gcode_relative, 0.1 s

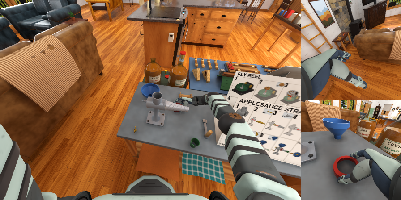R 619 -203 18, -26 59 -77, 92 39 0, 71, tips 13 0 105, 20 84 106, 5 83 105, -8 34 49. L 407 444 571, 40 28 -87, 57 -82 0, 81, tips 13 10 103, 18 -89 104, 3 -89 105, -11 -90 102. Base. Head 0 50. Camera 132 -1 678, 64 0 -77, 0 -100 0

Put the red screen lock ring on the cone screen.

T1 G91 G1 X0.1 Y0.3 Z8.6 A0.0 B0.0 C0.0 S55.7
T1 M100 (ring) 0.0 1.0 -0.6
